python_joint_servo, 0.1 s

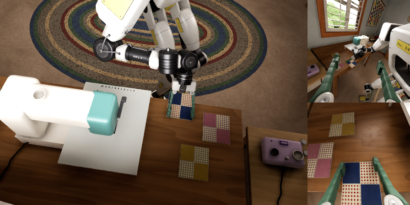R joints 20 34 -17 128 -43 -94 -70, 438 -375 21, 45 -36 -82, -63 -78 0, 92. L joints 84 45 -28 118 -65 35 -104, 457 94 453, -19 -95 -26, -98 17 9, 124. Torso joints 436. Camera 749 -804 985, -38 33 -86, 60 80 4
right.servo_j([0.357, 0.592, -0.291, 2.230, -0.745, -1.638, -1.227])
right.gripper.move(0.092)
left.servo_j([1.464, 0.782, -0.497, 2.053, -1.141, 0.614, -1.823])
left.gripper.move(0.124)
torso.move(0.436)

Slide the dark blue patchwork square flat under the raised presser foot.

right.servo_j([0.353, 0.553, -0.286, 2.254, -0.730, -1.705, -1.240])
right.gripper.move(0.099)
left.servo_j([1.463, 0.784, -0.494, 2.055, -1.140, 0.616, -1.822])
